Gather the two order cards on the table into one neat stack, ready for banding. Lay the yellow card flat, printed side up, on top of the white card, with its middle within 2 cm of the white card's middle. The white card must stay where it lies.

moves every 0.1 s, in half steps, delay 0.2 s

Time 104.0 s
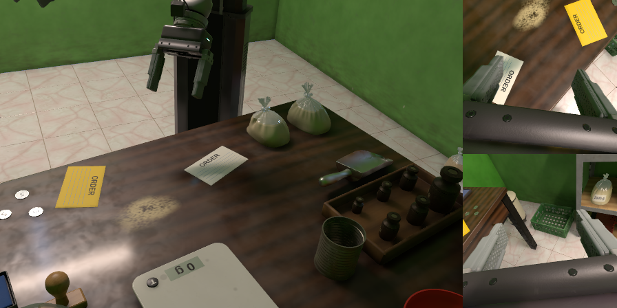C535 R380583529453537420416509553094e376502588 L478602448484578440408511539094e487487483

L408526453499476504500
L406532453497474505500
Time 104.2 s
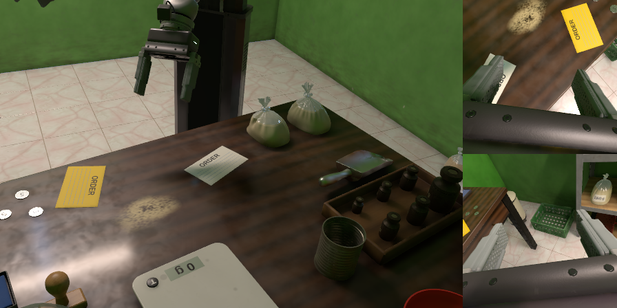C535 R380583529453537420416509553094e376502588 L467605443489578438405510530094e481490485

L412538452497472505500
L418544450500470506500
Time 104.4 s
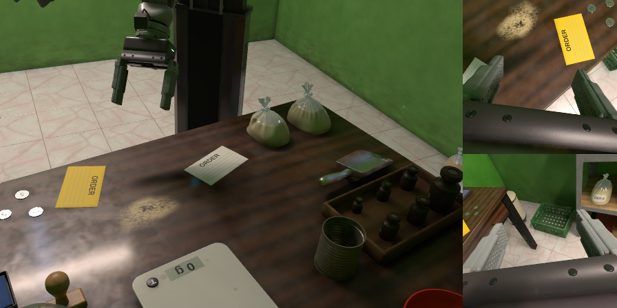C535 R379583529453537420416509553094e376502588 L457608438494577437403509521094e474495486

L427550445502470508500
L434558441502472508500
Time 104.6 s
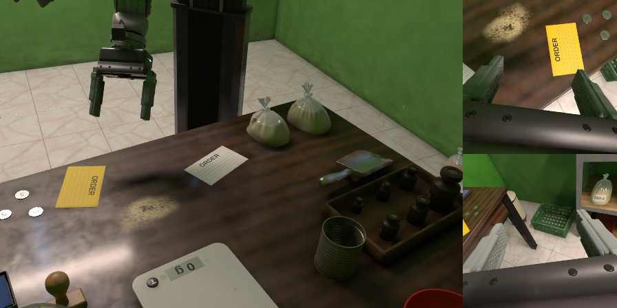C535 R380583529453537420416509553094e376502588 L449613432499577437401507509094e468502486

L448564441502476508500
L460564439502482508500
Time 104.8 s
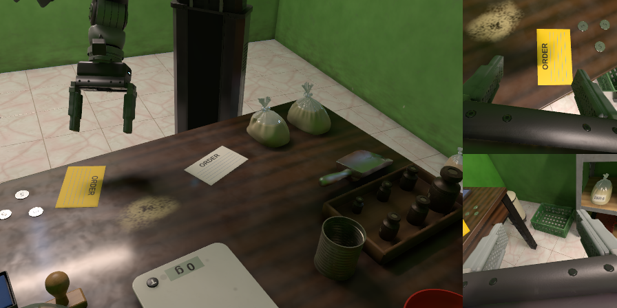C535 R380583529453537420416509553094e376502588 L443618427503578437400505502094e464511485

L478554448500486506500
L490540461500490506500
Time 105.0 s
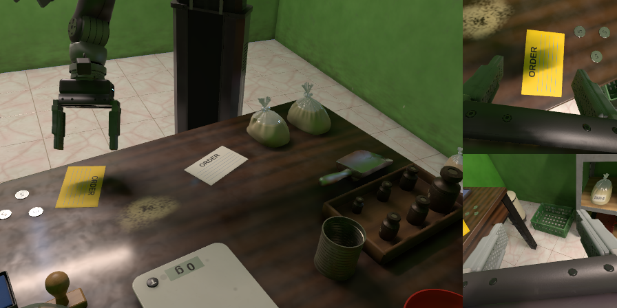C535 R379583529453537420416509553094e376502588 L437627420506579439400502493094e463522483

L499522477
hold
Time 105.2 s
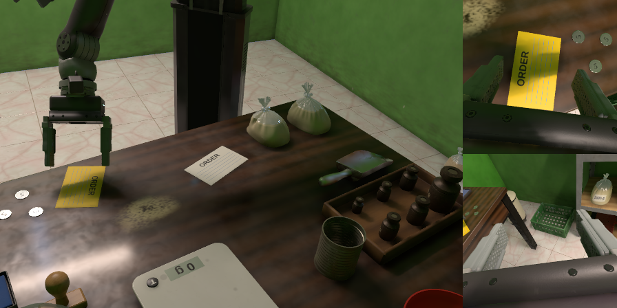C535 R380583529453537420416509553094e376502588 L436630417506579439401500490094e464530482

hold
hold
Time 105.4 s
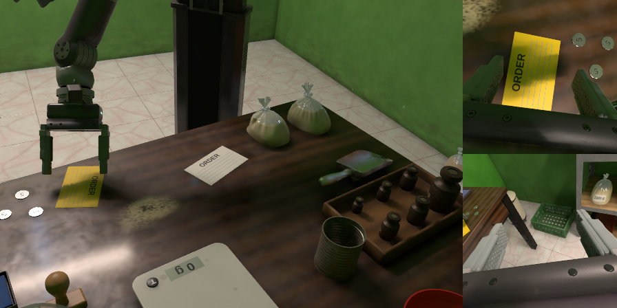C535 R380583529453537420416509553094e376502588 L436631416506579439401500490094e464532482

hold
hold
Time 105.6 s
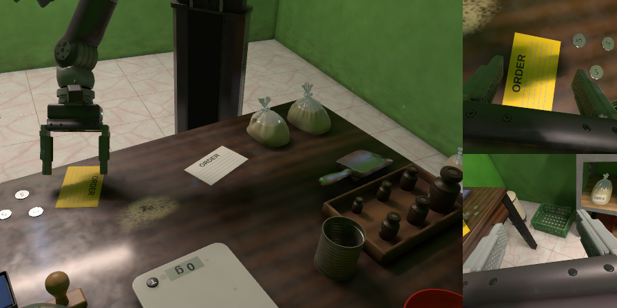C535 R380583529453537419416509553094e376502588 L436631416506579439400500490094e464532482

hold
L506496498
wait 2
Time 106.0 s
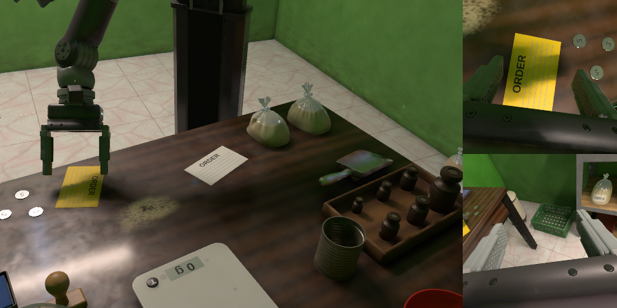C535 R380583529453537419416509553094e376502588 L436631416506579439400500490094e465531482

hold
L506510498500500500490
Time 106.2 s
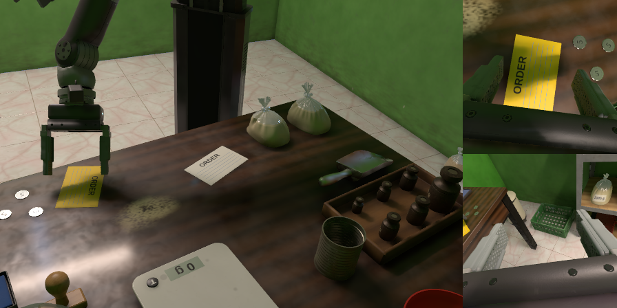C535 R380583529453537419416509553094e376502588 L437631415506579439400500490094e465531482

L511520495499500498500
L512526492
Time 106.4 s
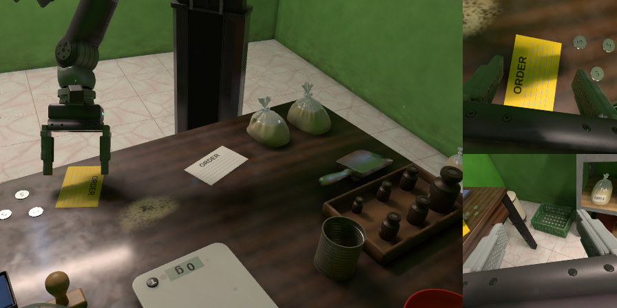C535 R380583529453537419416509553094e376502588 L437631415506579439400500490093e465532481

L509522495
L506514498
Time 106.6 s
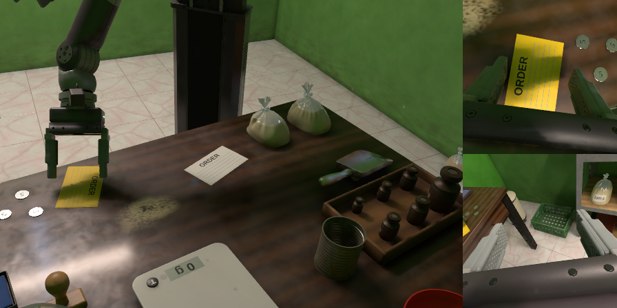C535 R380583529453537419416509553094e376502588 L438634415507579439401501490084e466536481

hold
hold
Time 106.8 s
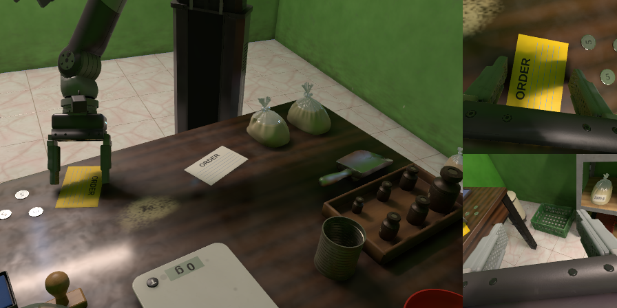C535 R380583529453537420416509553094e376502588 L438636414507579439401501490084e466538481

hold
L501498502502500499500
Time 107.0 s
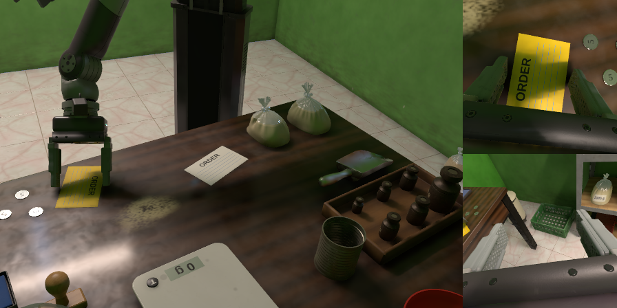C535 R380583529453537419416509553094e376502588 L439636414507579439401501490084e466538481

hold
hold
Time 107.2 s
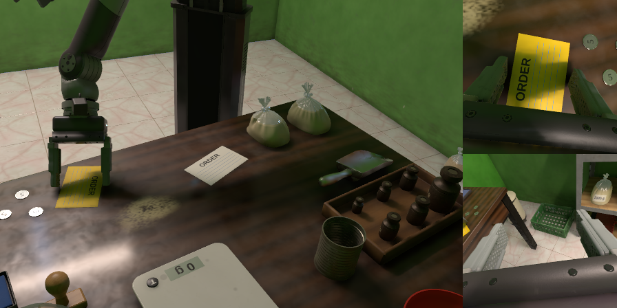C535 R380583529453537419416509553094e376502588 L438636414507579439401501490084e466538481

L502500501
L502500501498500501497
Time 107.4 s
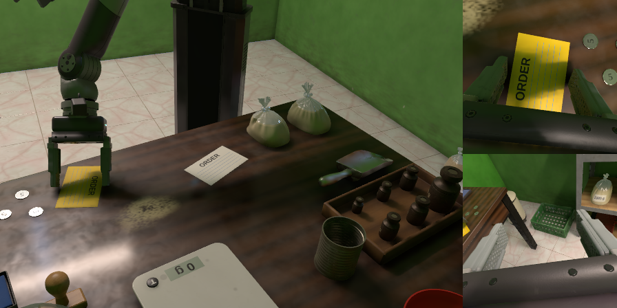C535 R380583529453537419416509553094e376502588 L438636414507579440401501490084e466538481

hold
hold
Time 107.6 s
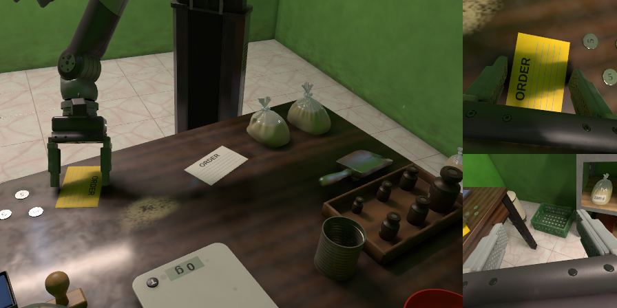C535 R380583529453537419416509553094e376502588 L438637414507579439401501490084e466538481

L502498499500500500497
hold
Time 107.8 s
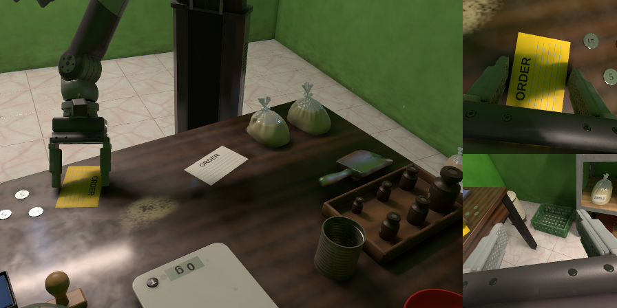C535 R380583529453537419416509553094e376502588 L438637414507579439401501490081e466538481

L502498501500500500497
L502496501
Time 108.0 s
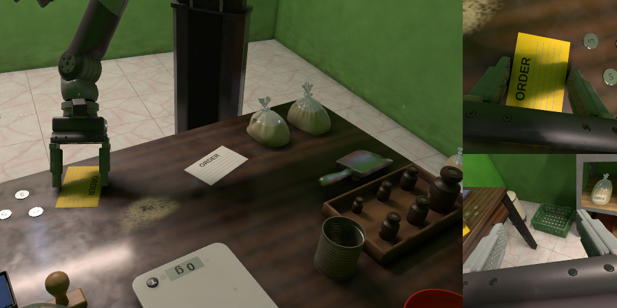C535 R380583529453537419416509553094e376502588 L438637414507579439401501490078e466538481

L501490502
L502484501
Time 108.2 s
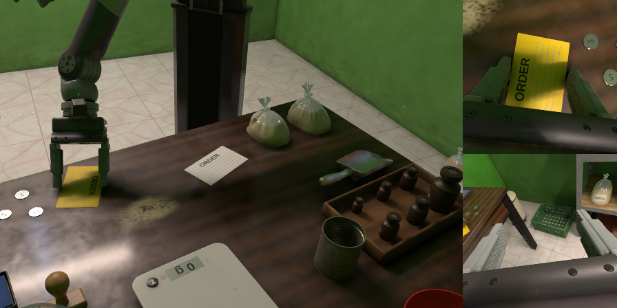C535 R380583529453537419416509553094e376502588 L438636414507579439401502490076e466538481

L502476501
L502472501
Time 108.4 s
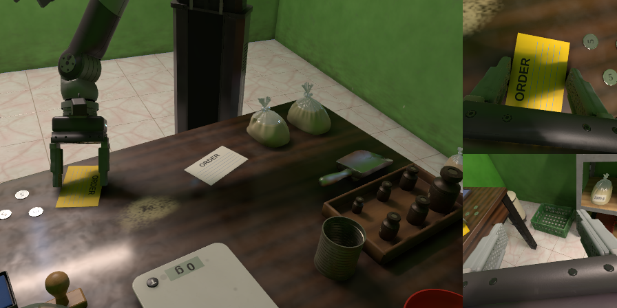C535 R380583529453537419416509553094e376502588 L438635414507579439401501490076e466537481

L502480501
hold
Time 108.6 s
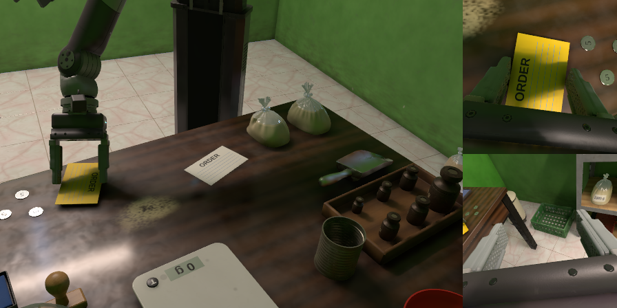C535 R380583529453537419416509553094e376502588 L438632414507579439400501490076e466534481

hold
L502498501
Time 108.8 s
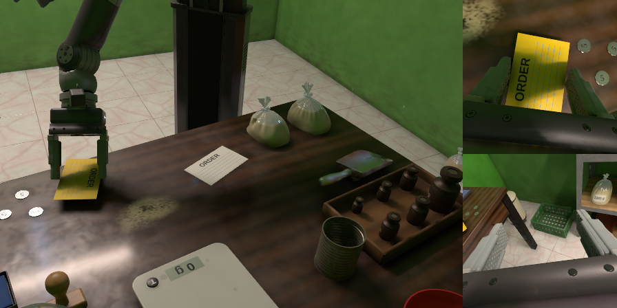C535 R380583529453537419416509553094e376502588 L438631414507579439400501490076e466533481

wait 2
L501498502
L501498504
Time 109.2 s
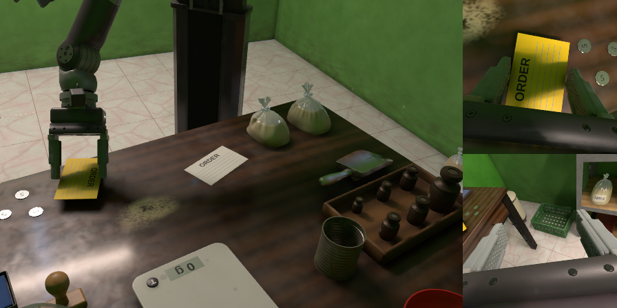C535 R380583529453537419416509553094e376502588 L438631414507579439401501490076e466533481

hold
hold
hold
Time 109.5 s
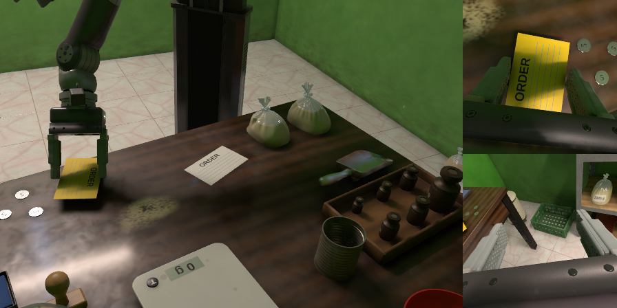C535 R380583529453537419416509553094e376502588 L438632414507579439401502490076e465532481

L510486497507504502500
L521474494513510502500
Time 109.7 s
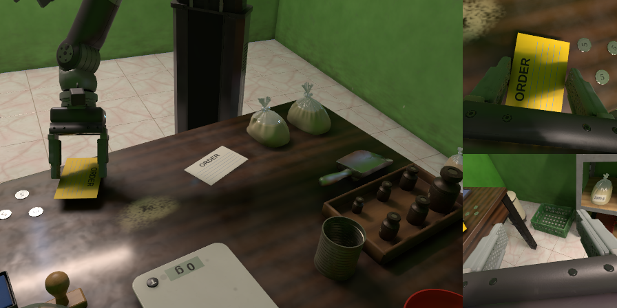C535 R380583529453537419416509553094e376502588 L438632414507579439401501490076e465532481

L538462493520518502500
L551458497523522499500
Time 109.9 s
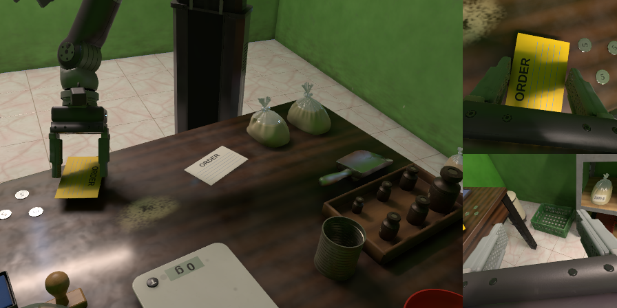C535 R379583529453537419416509553094e376502588 L441628414504583444400501495076e467528479

L563456502525528499500
L571462507524532497500
